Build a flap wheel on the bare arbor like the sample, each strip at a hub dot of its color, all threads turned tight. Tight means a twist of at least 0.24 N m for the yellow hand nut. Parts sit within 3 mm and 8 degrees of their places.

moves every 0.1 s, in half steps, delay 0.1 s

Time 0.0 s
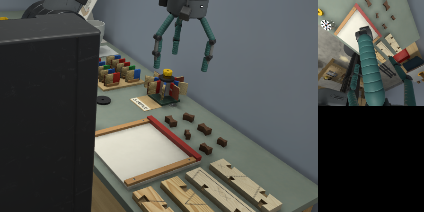C528 R524598495500600500580500560128e484502457

hold
B501500498
B504500493
B508500487
B513500480
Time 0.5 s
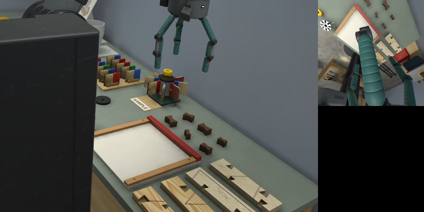C528 R525598494500600500581500558128e484502457

B518500472
B523501465
B527502459
B531502454
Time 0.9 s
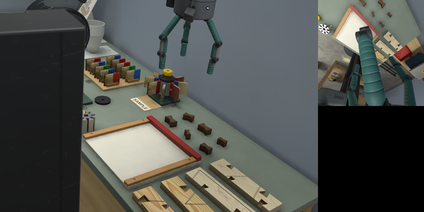C528 R529598493500600500586500551128e485502460

B536504448
B541507443
B546509438
B550511433
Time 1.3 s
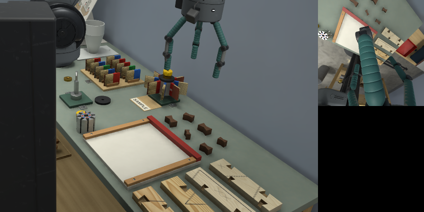C528 R534598490500600500593500537128e485502464

B554515429
B557520425
B559525422
B560529419
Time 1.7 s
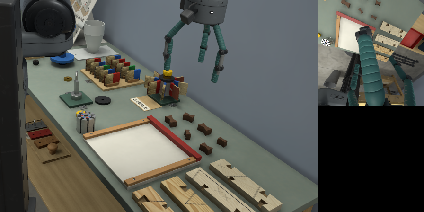C528 R534598486500600500599500516128e482502470

B561533417
B561539416
B559544415
B557547414
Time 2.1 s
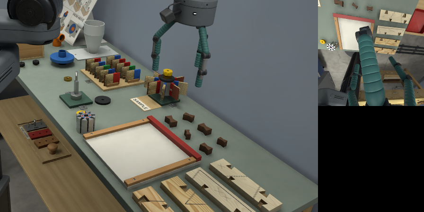C528 R526598479500600500600501491128e473502477

B554550415
B549553416
B544555417
B540556418
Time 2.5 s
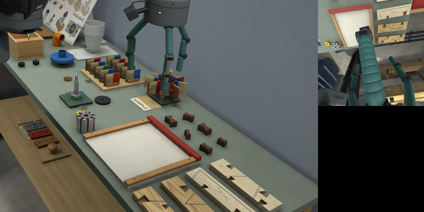C528 R509598471500600500594500466128e458502483

B535556420
B529554424
B524552428
B520549431
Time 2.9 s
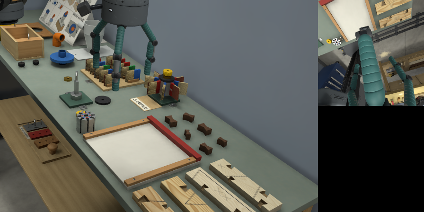C528 R489598464500600500585500447128e440502487

B516546435
B512542440
B509538446
B506533452
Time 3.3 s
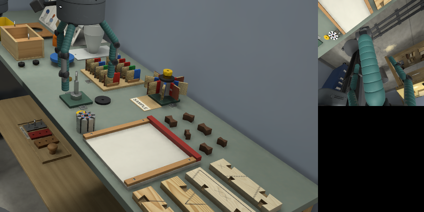C528 R464598457500600500571500430128e423502490

B504528457
B502524463
B501519470
B501515477
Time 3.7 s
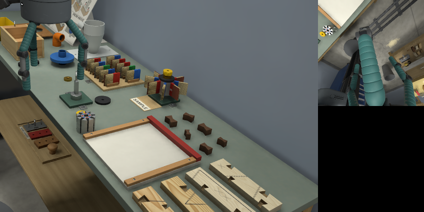C528 R449598452500600500562500422128e411502491

B501510483
B500506490
hold
hold
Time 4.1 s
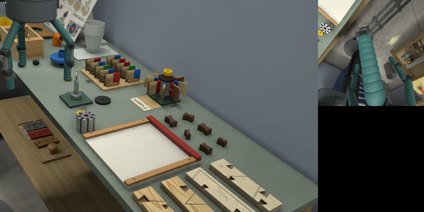C528 R443598451500600500559500419128e406502491

hold
hold
hold
hold
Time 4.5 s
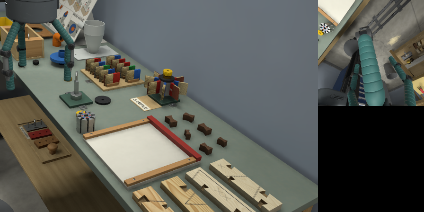C528 R443598451500600500559500419128e406502491

hold
hold
R507490519
R512480545500498500460
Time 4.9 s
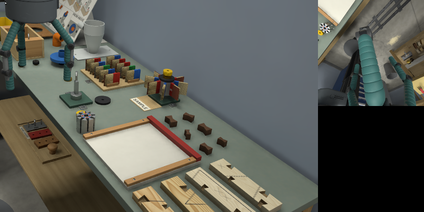C528 R443598451500600500559500419128e406502491

R523484580500496500460
R530492607500494500460
R536498620500494502460
R536500622500494502466
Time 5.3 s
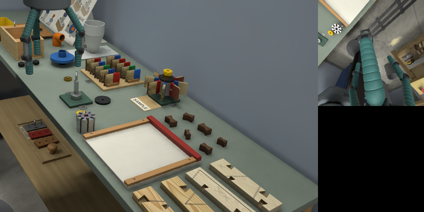C528 R448595469501600500561500421114e406498502

R534500623500494500500
R534500623500494500500
R534500623502492500500
R534506619502492500500
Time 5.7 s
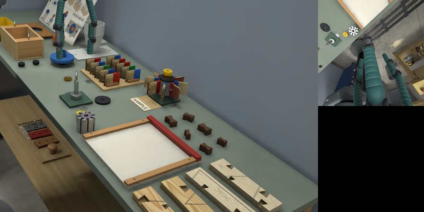C528 R456595496500600499565499424084e407496518

R530532605502494500500
R524556590502494500500
R515564554
R507554521502498500500
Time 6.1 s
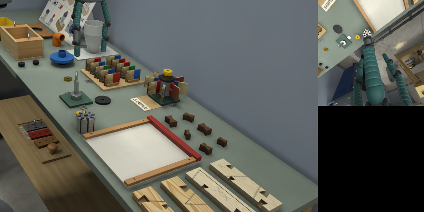C528 R461603517500600500569500427084e412496528

R500530502
R500510498
hold
hold
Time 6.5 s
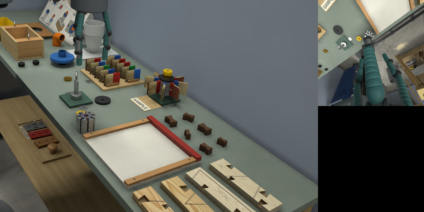C528 R462609518500600500569500427084e417498529

hold
R500506498e498506500
R498518500e498518500
R498530502e498530500
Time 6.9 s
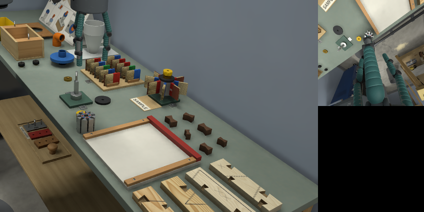C528 R462610518500600500569500427084e417498529

R500542500e502540500
R502552498e506544499
R500550500e506544499
R500544502e500540500
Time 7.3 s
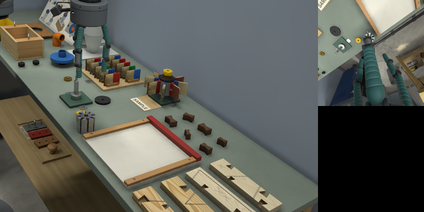C528 R462620518500600500569500427084e418506529

R500540500e498540500
R500540500e498542500
R500542500e498542500
R500542500e500542500
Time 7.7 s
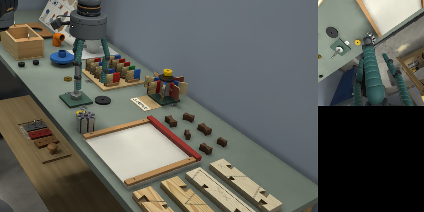C528 R462627518500600500569500427084e418515529

R500540500e500540500
R500540500e500540500
R500538500e498540500
R500538500e498540500
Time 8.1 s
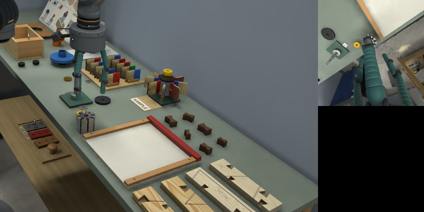C528 R462636518500600500569500427084e418524529

R500540500e498540500
R500542500e500542500
R500538500e496540501
R500526500e492536501
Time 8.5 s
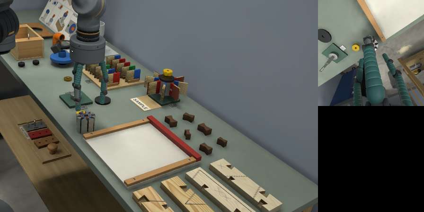C528 R462646518500600500569500427084e418533529

R500512500e494520501
hold
hold
hold
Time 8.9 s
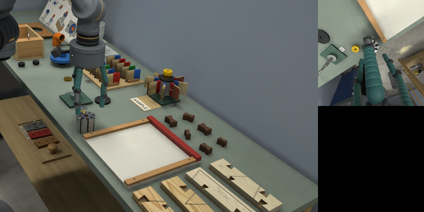C528 R462648518500600500569500427084e416538529

hold
R502510498500498500500
R505522495
R505532495
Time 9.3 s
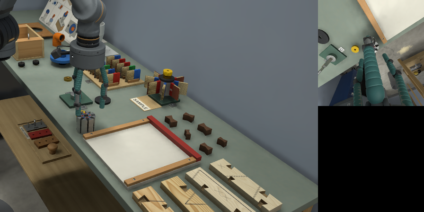C528 R462649518500600500569500428084e417538528

R502538498498500500500
R500538500
R500536502
R500528500
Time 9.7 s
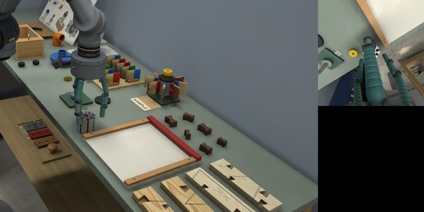C528 R462657518500600500569500428084e423541527

R500518500500498500465
R500510500
hold
R500502500
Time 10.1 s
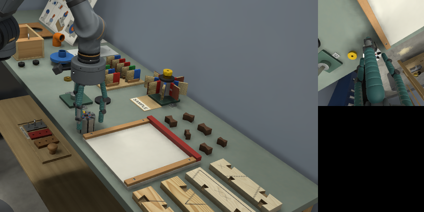C528 R463661518499600499570500429073e426542527

hold
hold
hold
R500472500
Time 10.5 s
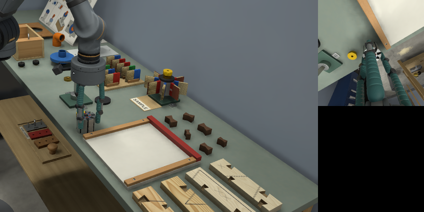C528 R463662518499600499570500429057e426542527

R498442502500500498492
R496406513500496498500
R490386528500490500500
R481388555500486502500
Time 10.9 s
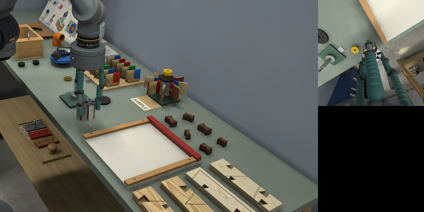C528 R462647519501600499572499430057e417538529

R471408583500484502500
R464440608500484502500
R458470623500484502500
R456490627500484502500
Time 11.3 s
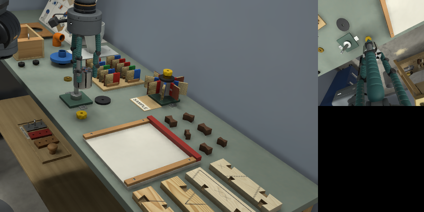C528 R455630538500600499579499439057e402533538

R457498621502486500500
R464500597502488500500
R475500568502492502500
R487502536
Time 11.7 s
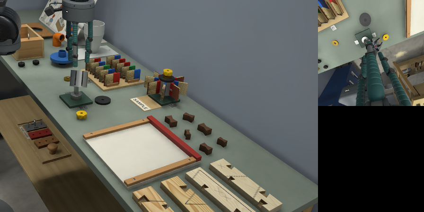C528 R447629559501600499584498446049e394533548

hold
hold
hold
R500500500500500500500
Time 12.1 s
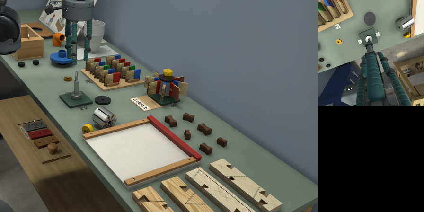C528 R446630564500600500585500447049e393533550

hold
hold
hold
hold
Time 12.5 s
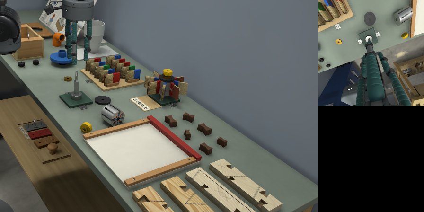C528 R446630564500600500585500447049e393533550

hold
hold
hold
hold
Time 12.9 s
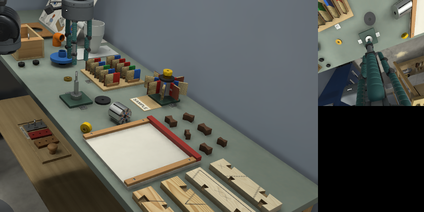C528 R446630564500600500585500447049e393533550

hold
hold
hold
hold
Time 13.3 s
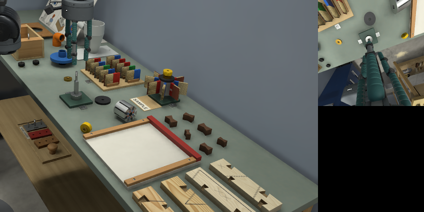C528 R446630564500600500585500447049e393533550

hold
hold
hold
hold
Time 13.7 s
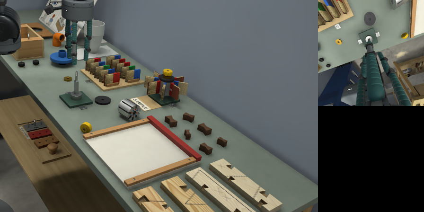C528 R446630564500600500585500447049e393533550

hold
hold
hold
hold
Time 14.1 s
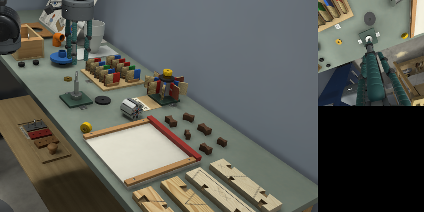C528 R446630564500600500585500447049e393533550

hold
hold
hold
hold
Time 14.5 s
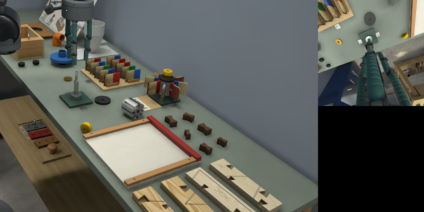C528 R446630564500600500585500447049e393533550

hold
R522490495500502500500
R547480488500504500540
R584484477500508500540
R611494469502512500540
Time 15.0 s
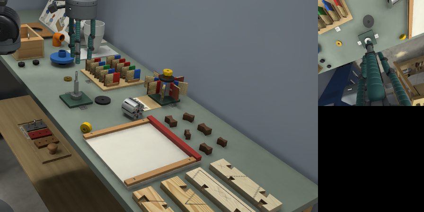C528 R450627563500600500584500446050e397533550

R625500465502514500500
R626506463500514498500
R623522466500512498500
R615544469500512498500
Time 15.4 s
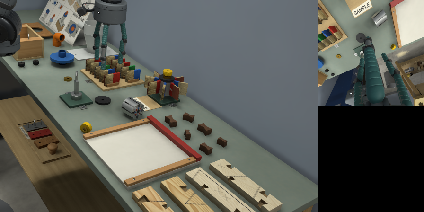C528 R472627557499600500579501439078e419538548

R592576476499514496500
R566596481499512496500
R535586491499508496500
R514564498499506496500
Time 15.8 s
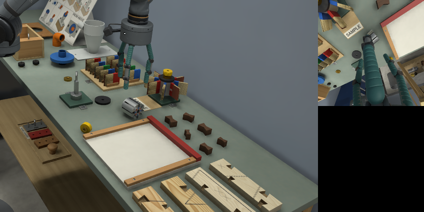C528 R495642550498600500573501431090e439551547

R502534502
hold
R500500500
hold
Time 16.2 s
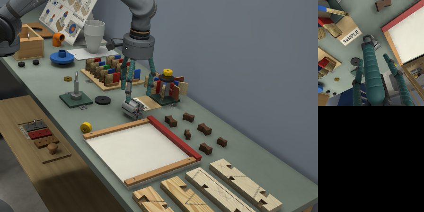C528 R497650550499600500571500429090e442554547

R500502500
R502512500
R502526498500498500500
R502544498
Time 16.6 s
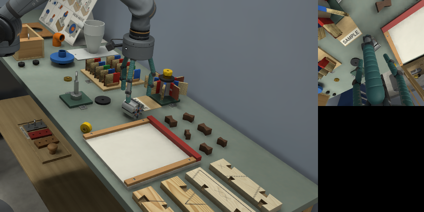C528 R497651550500600500571500429090e443554547

R500556498
R500548500
R500532500502500498476
R500516500
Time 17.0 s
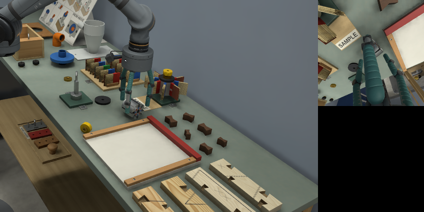C528 R497661550499600500571500430090e446558547

R500506500500500500500
hold
hold
hold
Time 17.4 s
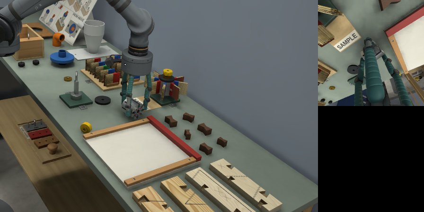C528 R497664550500600500571500430074e447559547

hold
hold
hold
R500492500
R500484500
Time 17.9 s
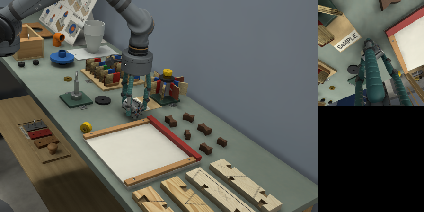C528 R497664550500600500571500430069e447559547

R500478500
R500476498
R500476498
R500478500
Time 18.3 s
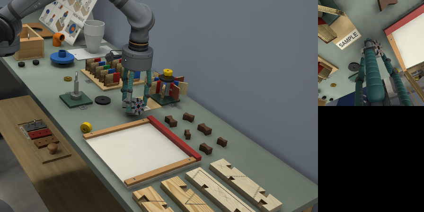C528 R497660550500600500571500430069e445557547

R500480500
R500484500
R500498500
R500512500
